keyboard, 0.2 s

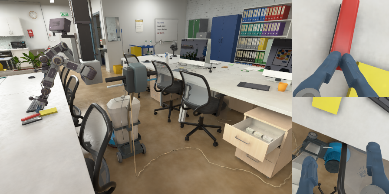R -893 374 1401, 2 100 -4, -93 3 36, 72. L -911 577 1170, -42 84 -36, -65 0 76, 0. Base. Camera 1407, -1 38 93, 100 3 0

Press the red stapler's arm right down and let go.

L> f1
